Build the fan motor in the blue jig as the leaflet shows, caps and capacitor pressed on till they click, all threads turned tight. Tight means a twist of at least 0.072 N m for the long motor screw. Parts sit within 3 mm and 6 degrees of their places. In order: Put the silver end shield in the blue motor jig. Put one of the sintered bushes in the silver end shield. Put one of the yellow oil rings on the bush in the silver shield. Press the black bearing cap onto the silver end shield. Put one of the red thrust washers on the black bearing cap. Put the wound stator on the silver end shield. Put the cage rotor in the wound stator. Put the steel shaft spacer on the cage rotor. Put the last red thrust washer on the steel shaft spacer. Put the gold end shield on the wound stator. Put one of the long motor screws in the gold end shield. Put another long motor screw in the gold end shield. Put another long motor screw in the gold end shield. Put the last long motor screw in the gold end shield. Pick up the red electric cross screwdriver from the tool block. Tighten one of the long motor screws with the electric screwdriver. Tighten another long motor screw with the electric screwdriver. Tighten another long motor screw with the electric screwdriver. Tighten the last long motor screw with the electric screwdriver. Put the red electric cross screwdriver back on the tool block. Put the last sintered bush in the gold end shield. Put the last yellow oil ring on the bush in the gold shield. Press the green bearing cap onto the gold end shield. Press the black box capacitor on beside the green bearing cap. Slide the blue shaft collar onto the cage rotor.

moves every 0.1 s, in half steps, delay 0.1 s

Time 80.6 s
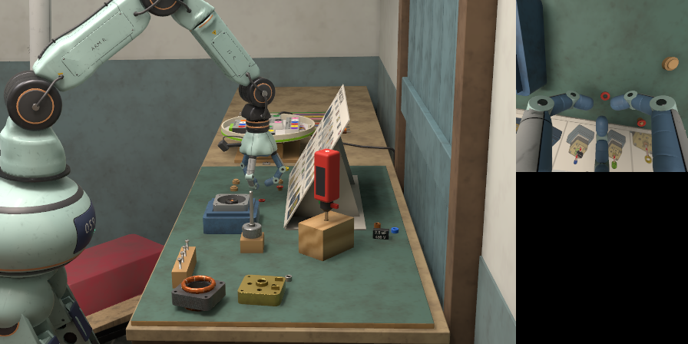C517 R498658741500600499538501592028t500478632i519511632m481511632e445532716

hold
R500500500
hold
hold
R500512500
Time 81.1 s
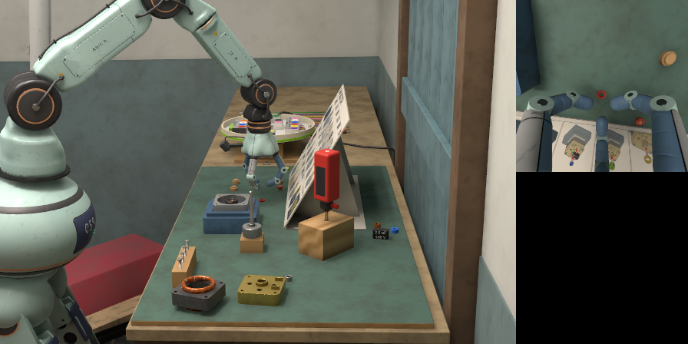C517 R499658741500600500539500592028t500478632i519511632m481511632e445532716

R500524500
R502538500502500498500
R502542500
R500534498
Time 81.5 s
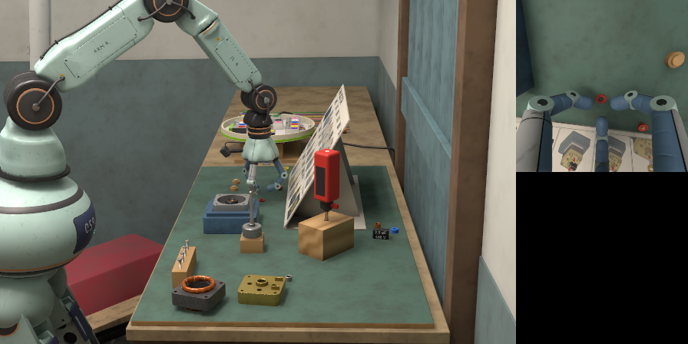C517 R499664741500600500539499592028t500478632i519511632m481511632e448536717

R500520500
R500510500
hold
hold
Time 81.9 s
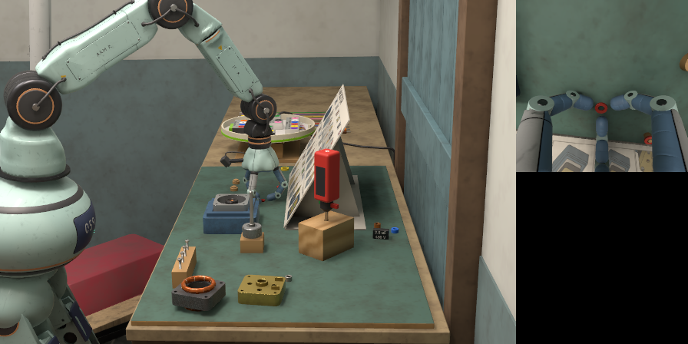C517 R499668741500600501539499592028t500478632i519511632m481511632e449538717

Rt500506500i496498500m504498500
hold
hold
Rt500503501i496498501m504498501
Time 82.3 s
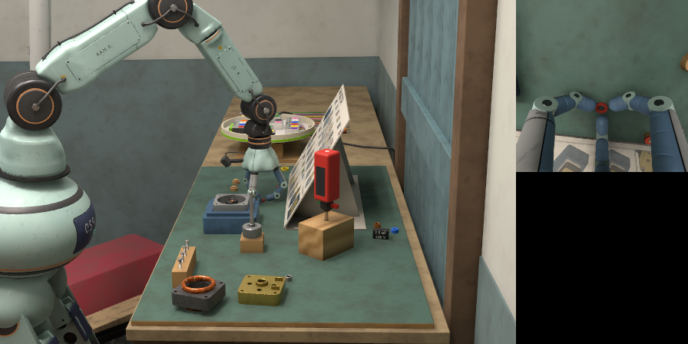C517 R499668741501600501539499592019t500483632i516509632m485509632e449538717

Rt500503501i496498501m504498501
Rm504498500
Rt500504500i496497500m504497500
Rt500499500i496497500m500499500
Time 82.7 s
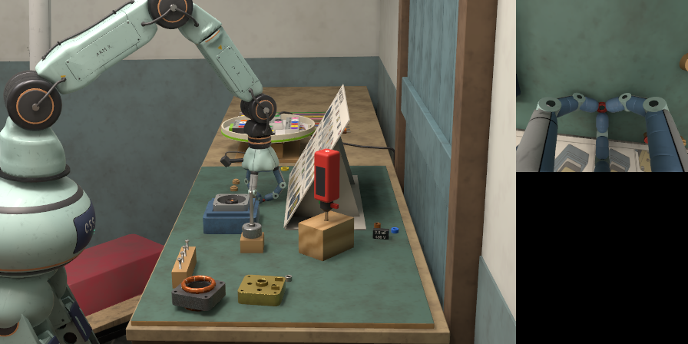C517 R499668741501600501539499592013t500486633i512507633m488508633e448538717

Rt500501499i498499498m502498498
Rt500503497i495498496m505497496
R500494500i496499497
R500478500
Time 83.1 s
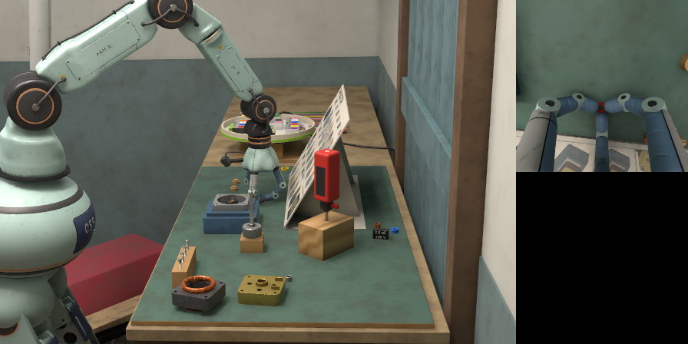C517 R499667741501600501539499592012t500486632i511507632m487507633e448538717

R495460488t500503498i497498498
R483446462
R473444438
R467446421
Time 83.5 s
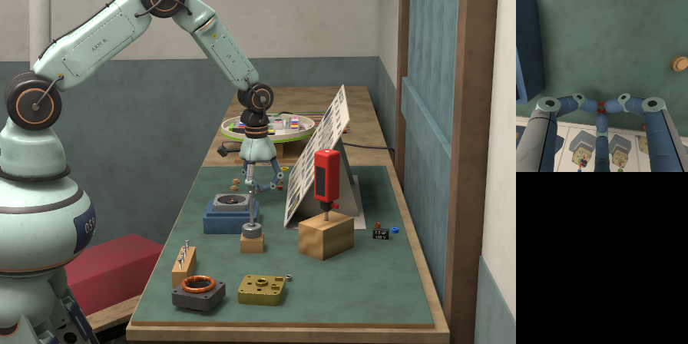C517 R496657734501600501539499592012t500486632i511507632m488507633e443528711

R463450413
R462454408
R462462406
R462472408
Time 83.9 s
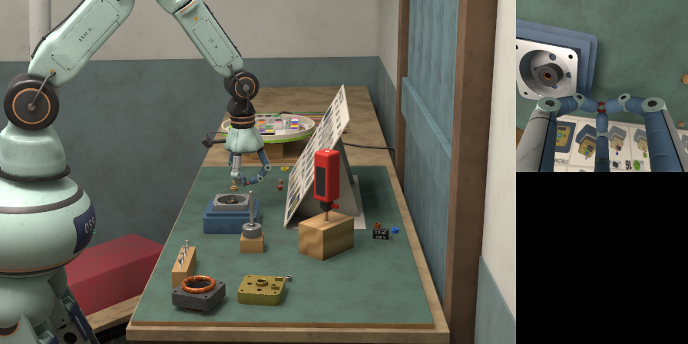C517 R488647714501600501539498592012t500486632i511507632m488507633e434516700

R467488419
R474506434
R482518456
R494522481
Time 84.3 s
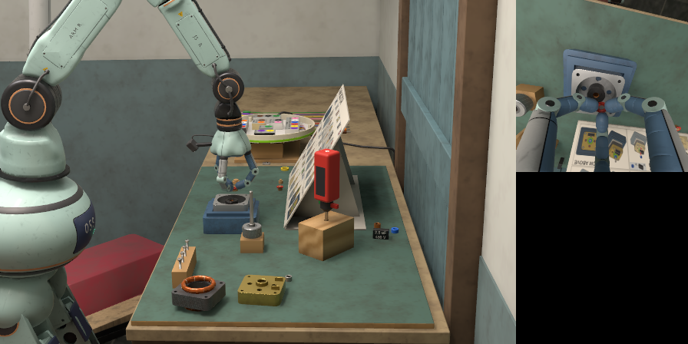C517 R482647700501600501539499592012t500486632i511507632m488507633e431513693

R498518496
hold
R500502500
hold
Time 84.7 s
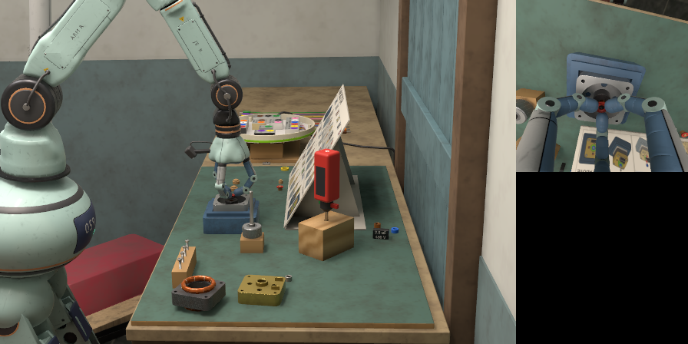C517 R482649699500600501539499592012t500486632i511507632m488507633e433514693

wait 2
R500502500
R500504500
R500506500
R500506502
R500508502m505496497
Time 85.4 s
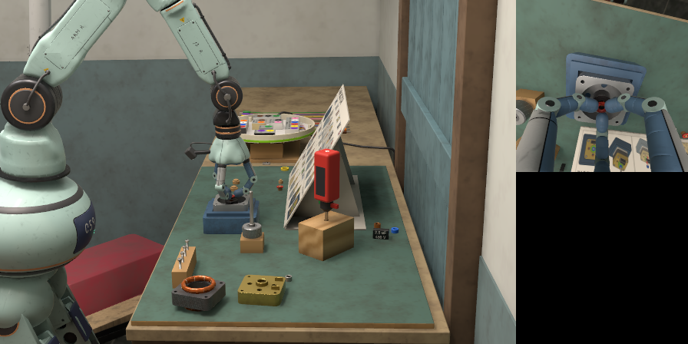C517 R482650699501600501539499592012t500486632i511507632m488507633e434515693

R500508500
R500506500
R500506500
R500506500
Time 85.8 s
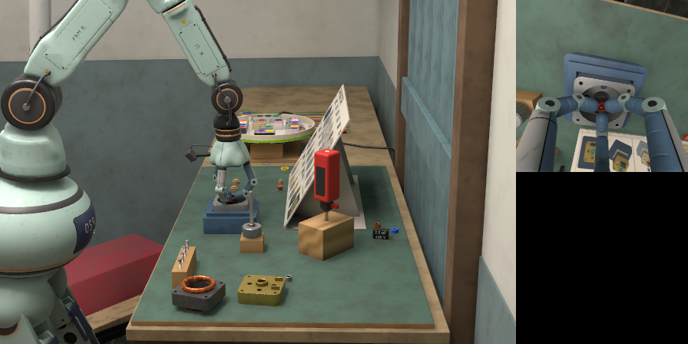C517 R482652700501600501539499592012t500485632i511506632m488507633e435516693

hold
R500500500
hold
hold
hold
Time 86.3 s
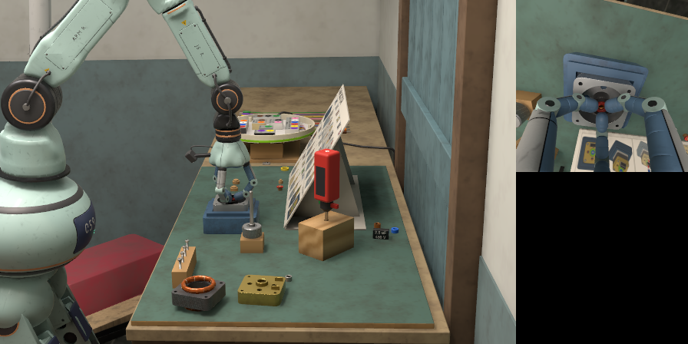C517 R482652700501600501539499592012t500485632i512506632m488507633e435516693

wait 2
Rt500502499i498499499m502498498
Rt500501500i499500500m501500500
Rt500498500i502501500m498501500
R500498500t500495500i504502500m496502500
R500490500t500494500i505503500m495503500
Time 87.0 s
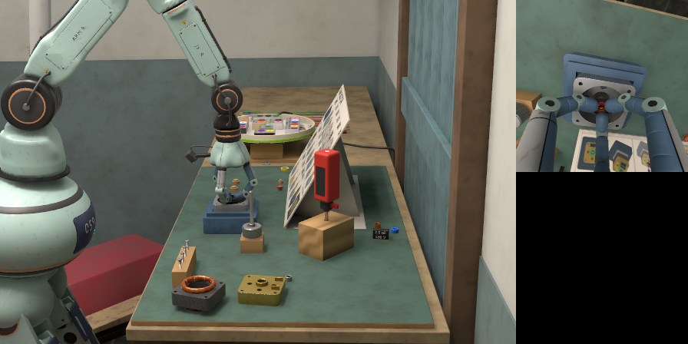C517 R482652700501600501539499592015t500484632i513507632m487508633e434516693

R500478500t500496500
R500476500i503502500
R500480500
R500490500
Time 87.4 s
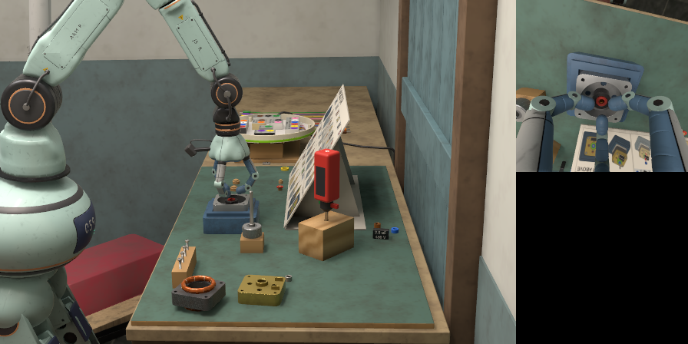C517 R482647700501600501539499592024t500480632i517510632m483510633e432513693

hold
hold
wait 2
R491500487500504500500t500489500i510506500m490506500
R479498468500508500500t500485506i520512513m479512513
